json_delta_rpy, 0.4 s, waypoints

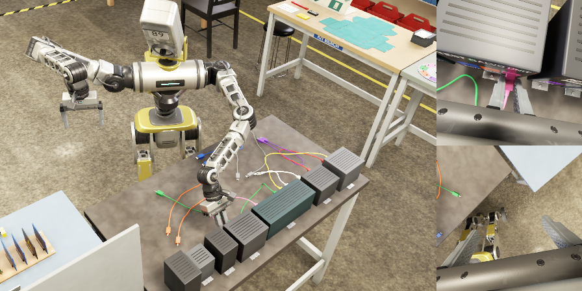R 321 -338 337, 0 0 -100, 0 -100 0, 110. L 644 125 60, 44 24 -87, 48 -87 0, 15. Base. Camera 1575 -195 1289, -73 21 -65, 21 97 8

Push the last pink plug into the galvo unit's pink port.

{"right": {"position": {"x": -0.3, "y": 0.1, "z": 0.0}}, "left": {"position": {"x": -1.3, "y": -0.5, "z": 0.2}, "rotation": {"roll": 0.0, "pitch": 0.1, "yaw": 0.1}, "grip": 0.23}}
